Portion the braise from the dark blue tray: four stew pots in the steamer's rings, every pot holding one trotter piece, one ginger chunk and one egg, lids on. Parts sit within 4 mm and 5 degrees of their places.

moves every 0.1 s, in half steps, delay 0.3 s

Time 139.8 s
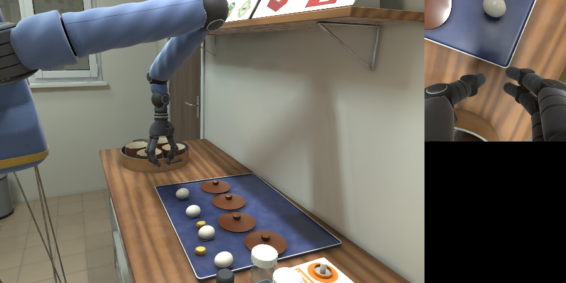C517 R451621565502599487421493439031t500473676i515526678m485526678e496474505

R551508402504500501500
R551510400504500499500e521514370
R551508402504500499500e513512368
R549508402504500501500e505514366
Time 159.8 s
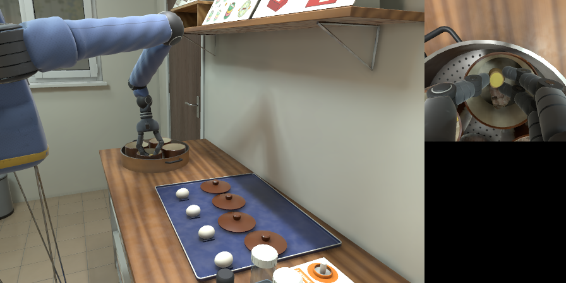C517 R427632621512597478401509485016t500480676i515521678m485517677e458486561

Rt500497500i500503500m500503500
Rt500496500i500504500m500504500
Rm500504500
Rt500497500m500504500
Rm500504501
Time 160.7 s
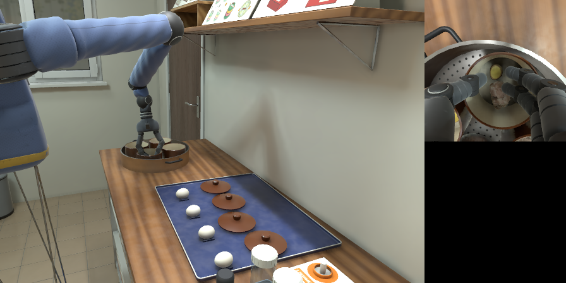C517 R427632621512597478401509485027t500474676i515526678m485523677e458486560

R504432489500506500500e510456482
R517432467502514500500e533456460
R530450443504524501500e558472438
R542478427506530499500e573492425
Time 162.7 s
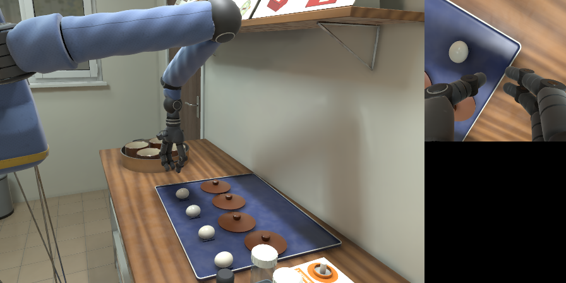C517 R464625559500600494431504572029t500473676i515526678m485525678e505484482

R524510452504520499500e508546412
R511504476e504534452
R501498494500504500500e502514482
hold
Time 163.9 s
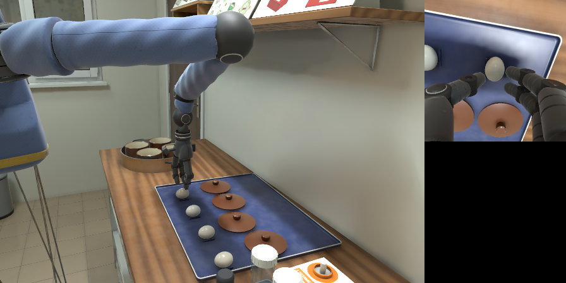C517 R474633539499600500456500590036t500470677i515529679m485529678e509496452

R498514502
hold
hold
hold
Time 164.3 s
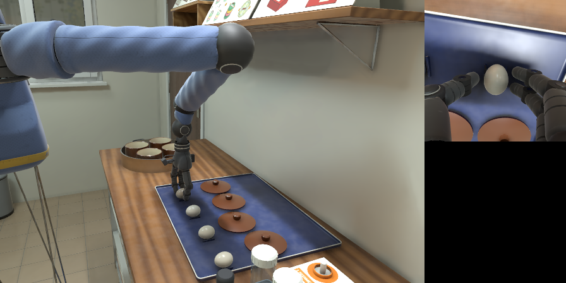C517 R473643538500600500458500591054t500461677i515538679m485537678e510502454

Rt500508500i500491500m500491500
Rt500512500i500487500m500488500
Rt500512500i500487500m500488500
Rt500512500i500488500m500488500
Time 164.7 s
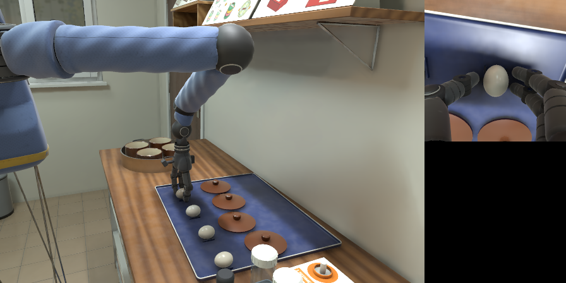C517 R473643538500600500459500591054t500461677i515538679m485538678e510502454

Rt500501499i500499499m500499499
Rt500504498i500498498m500498498
Rm500498498
Rt500508498i500495499m500495499
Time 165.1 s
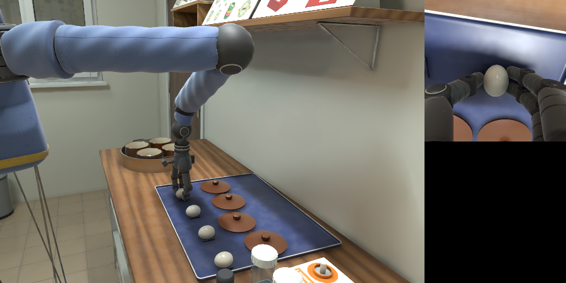C517 R473643538500600500459500591034t500471677i515527679m485527679e510502454

R496482499
R496460499t500506499
R497430504i500494499m500494499
R496406511e497448483
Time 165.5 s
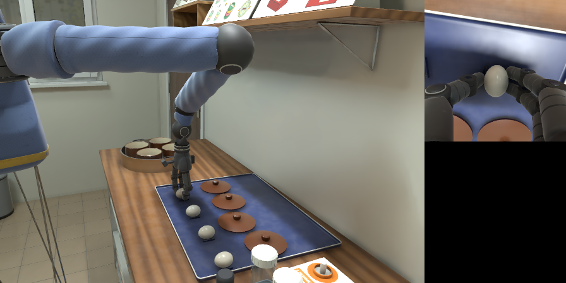C517 R473643538500600500459500591033t500472676i515527678m485527678e510502454

R488404528500502500500e494444509
R478416559500504502500e492452547
R470444586498506502500
R466470603498506502500
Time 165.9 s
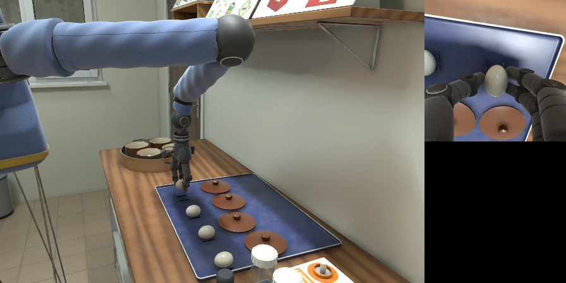C517 R473631539500600500458500591031t500472677i515525678m485526678e509495451

R461490608498508502500e489498612
R462496606500508502500e486502607
R461494608500506500500e483506605
R462494606502506500500e477510601
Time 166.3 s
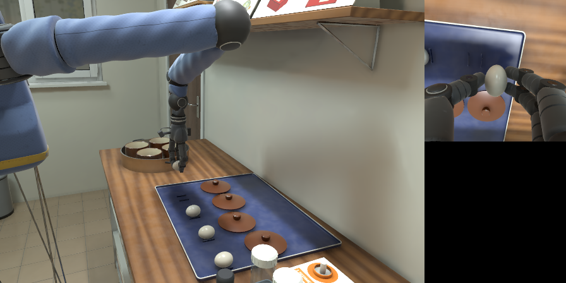C517 R468619555499600500462500592030t500472676i515525678m485525678e508488466

R459496608502506500500e473512601
R461494608502508500500e470510598
R461496608500508502500t500506498e465510599
R462496606502506502500
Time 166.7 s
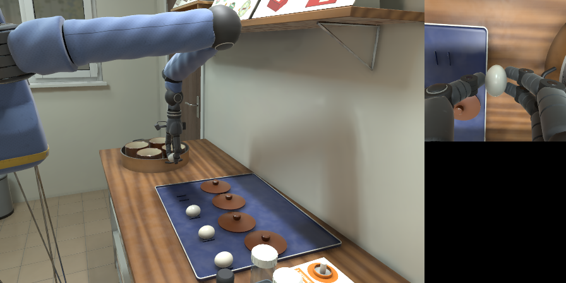C517 R461618578498600499467500594029t500473676i515525678m485525678e504488490

R461496608502506500500
R462498606502506500500
R461496608502508500500e451510590
R462496606500508500500
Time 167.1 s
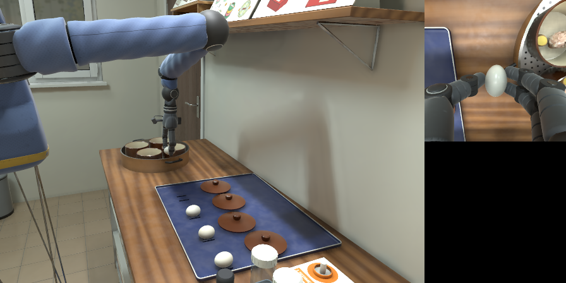C517 R453618601496600499472500596029t500473676i515525678m485525678e496490511

R462494606500506500500
R460496606502506500500
R462496606502506500500e434514584
R462496606502506500500
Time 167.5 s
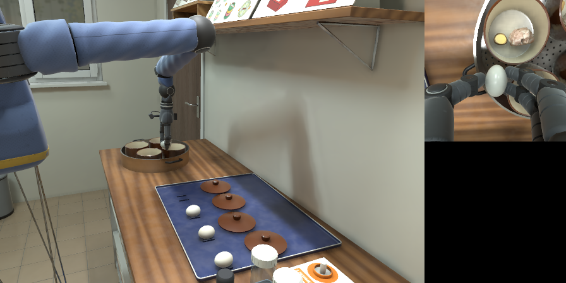C517 R445618623495600498477501597029t500473676i515525678m485525678e485492531

R461494608502508498500
R461496608502508498500
R462502604502506500500e410524581
R463516599502504500500e399532581
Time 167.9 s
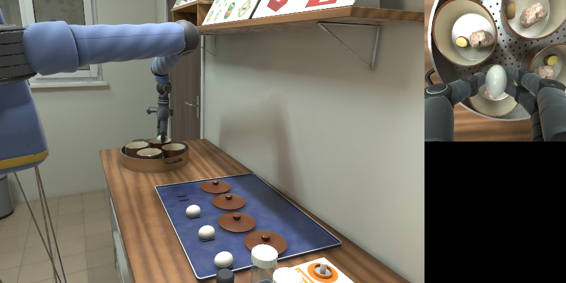C517 R438617646494600498481501598029t500473676i515525678m485525678e471495549

R472534576
R483554541
R496556511
R500542498
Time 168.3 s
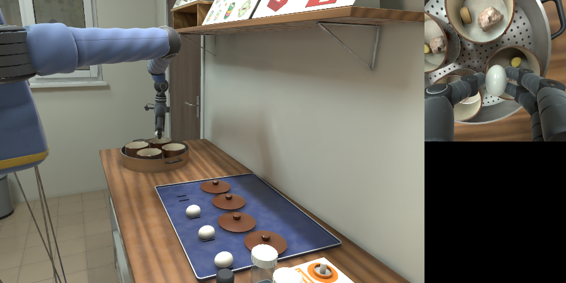C517 R431619668493600498486501599029t500473676i515525678m485525678e452500567

R501520496
R498506498
R498500498
hold
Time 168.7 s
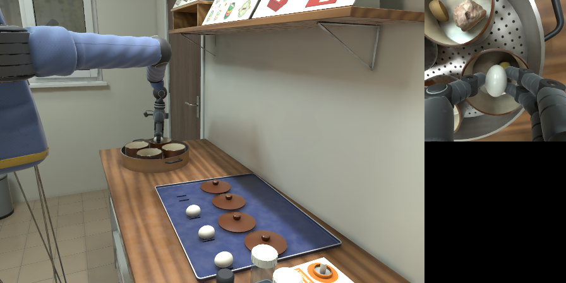C517 R428629674493600498486501599029t500473676i515525678m485525678e445508572

hold
hold
hold
hold
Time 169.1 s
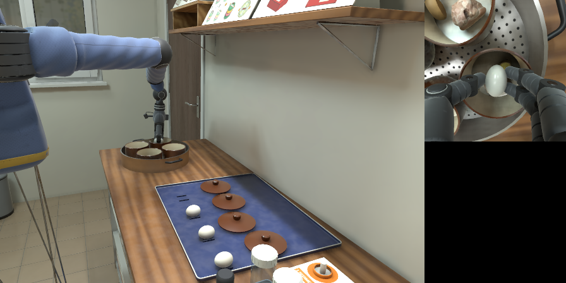C517 R429631674494600499486500599029t500473676i515525678m485525678e445509572

hold
R499498496t500503499i500498499m500498499
R499498494t500499500i500499500m500499500
Rt500498500i500502500m500502500
Rt500497500i500503500m500503500
Rt500497500i500504500m500504500
R498492498t500495500i500507500m500506500
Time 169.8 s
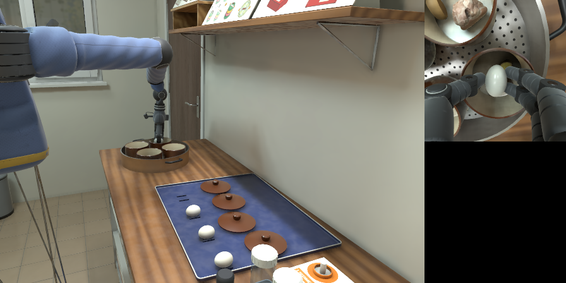C517 R429631673494600499486500599030t500472676i515525678m485525678e446509571

R498464500i500505500
R501434494e505458497
R509432465
R520450431500498500500
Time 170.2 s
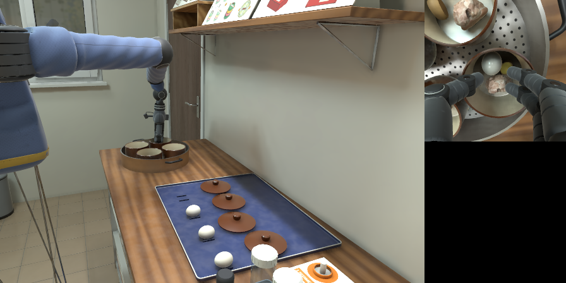C517 R429630673494600499486500599040t500468676i515530678m485530678e446508571

R532478406
R537490397500498500500e582484427
R536498393498496500500
R534498393498496500500
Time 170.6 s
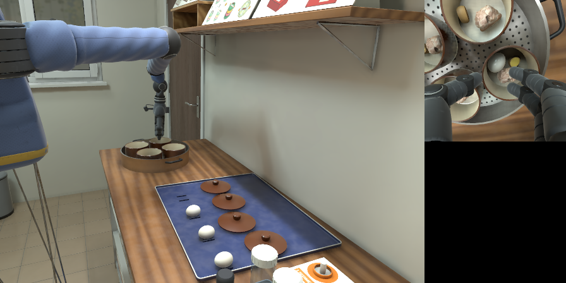C517 R432618664495600500485499599044t500466676i515532678m485532678e455499565

R534496395498496500500
R536500395e563494423
R534500397498496500500e557492424
R534498397e556490418
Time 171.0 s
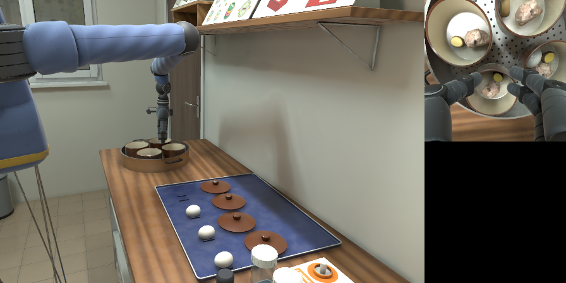C517 R440618642496600500483499599044t500466676i515532678m485532678e473495547

R534500395498496500500e555496413
R536500397e551496412
R534500397498496500500e547496412
R533502399e543496411
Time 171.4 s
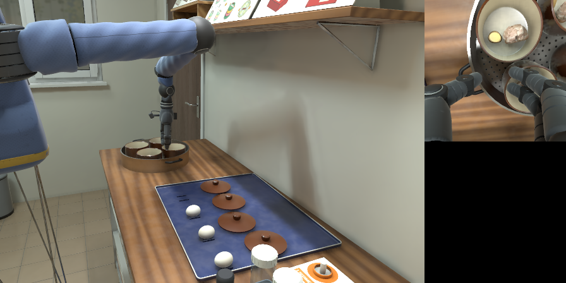C517 R448618620496600500481499598044t500466676i515532678m485532678e487493529

R533504399498496500500e539498410
R535504399e535500409
R534504397498496500500e531502408
R534506395e531502400
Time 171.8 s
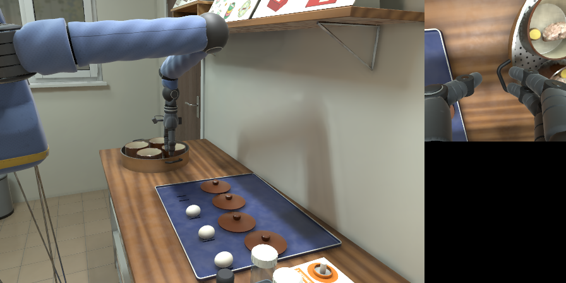C517 R455619598497600500478499598044t500466676i515532678m485532678e497491510

R533508399498496500500e526506403
R533510399e522506402
R533510399498498498500e519506400
R536508397498496498500e516506393
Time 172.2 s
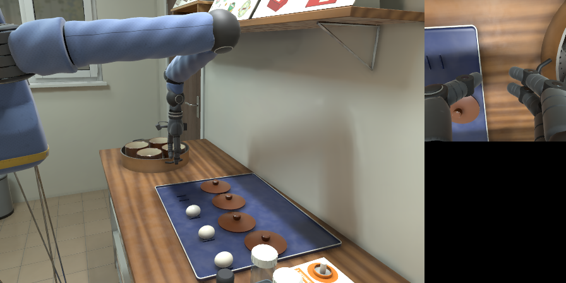C517 R463620576497600500476499597044t500466676i515532678m485532678e504491489

R534510397e512508390
R533510399498496500500e509510389
R533510399e502510390
R533510399498498498500e499508387
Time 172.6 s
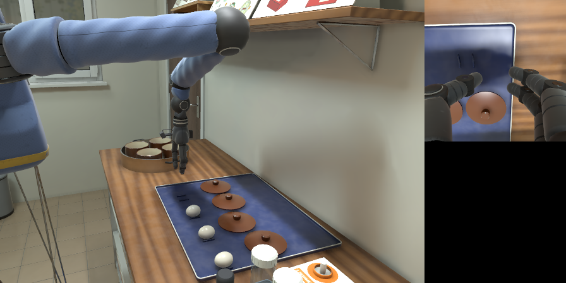C517 R471623555498600500473499596044t500466676i515532678m485532678e508491468

R534510397500498498500e491512384
R533510399500496498500e487510385
R534512397498496500500
R532508403498496500500
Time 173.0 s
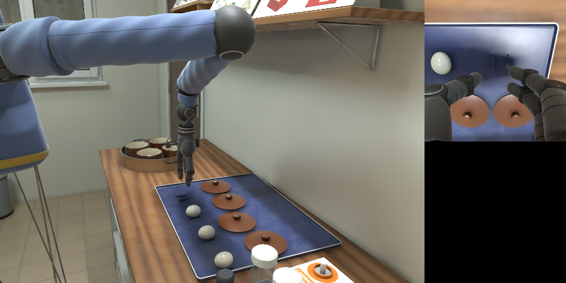C517 R478625533499600500471499596044t500466676i515532678m485532678e509493444

R528508416
R522506431498498498500
R512502462
hold
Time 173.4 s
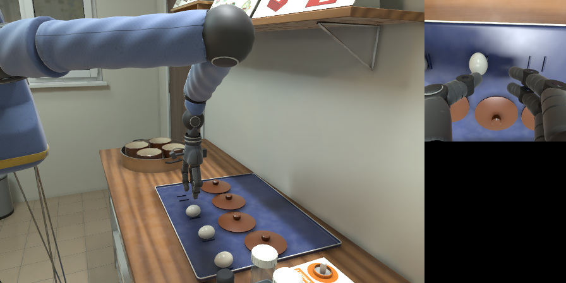C517 R486628512499600500469499595044t500466676i515532678m485532678e505496420

hold
R496496501
R496500497t500496501i500504500m500504500
R491518496500498500500t500495501i500505500m500505500
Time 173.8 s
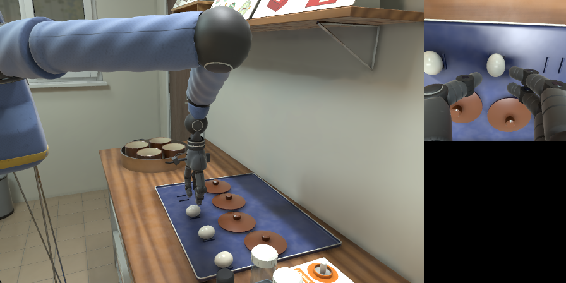C517 R488629505500600500468500595044t500466676i515532678m485532678e502498409

R485538495500494500500t500495500i500505500m500505500
R485550495500494500500e501540494
R488552498502494500500
R494542499
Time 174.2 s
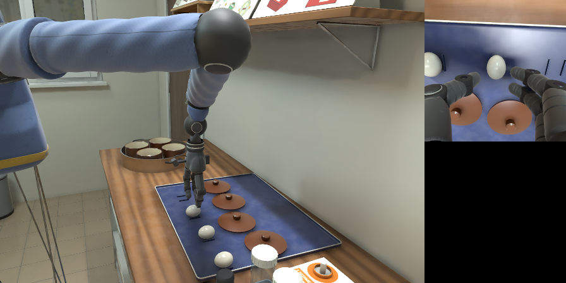C517 R487632504500600500467500594051t500463677i515536678m485536678e502498410

R496528499
R496512501500500498500
hold
hold
